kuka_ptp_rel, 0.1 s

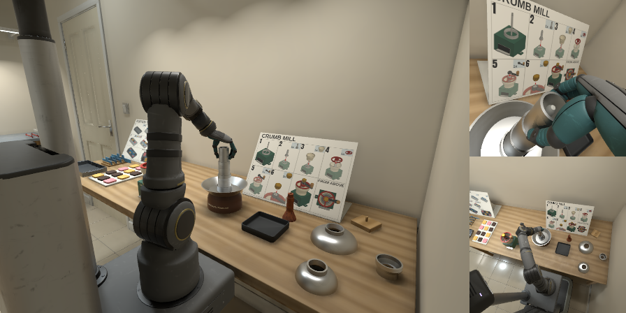R joints -11 4 27 102 -43 68 113, 457 166 1073, 22 16 -96, 57 -82 -1, 33, tips 13 15 104, 20 60 105, 5 61 105. Torso joints 522. Base. Camera -211 -391 1301, 77 58 -26, 60 -80 -1

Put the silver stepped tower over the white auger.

PTP_REL {A1 0.01, A2 -0.08, A3 -0.01, A4 0.16, A5 0.01, A6 -0.09, A7 0.04}
GRIP(17.7)
